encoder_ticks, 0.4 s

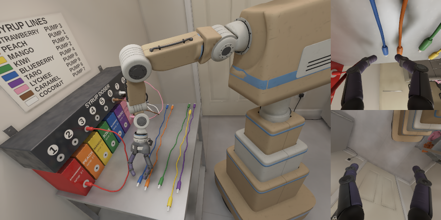R joints -14 138 25 135 -55 32 73, 271 -345 285, 0 0 -100, 0 100 0, 126, tips 0 -74 146, 0 74 147. L joints 20 99 -89 93 -50 -17 144, -57 711 37, -47 36 -81, -61 -79 0, 42, tips 0 29 146, 0 -29 146. Torso joints 539. Base. Camera -477 569 609, 82 -8 -57, -25 -94 -22
1883,3619,2331,3588,1423,2410,2880,126,0,-74,146,0,74,147,2279,3179,1040,3112,1483,1853,3684,42,0,29,146,0,-29,146,539,0,0,2048

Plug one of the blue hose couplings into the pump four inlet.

1883,3619,2331,3588,1423,2410,2881,126,0,-74,146,0,74,147,2277,3148,1042,3069,1484,1860,3674,30,0,23,146,0,-22,146,539,0,0,2048
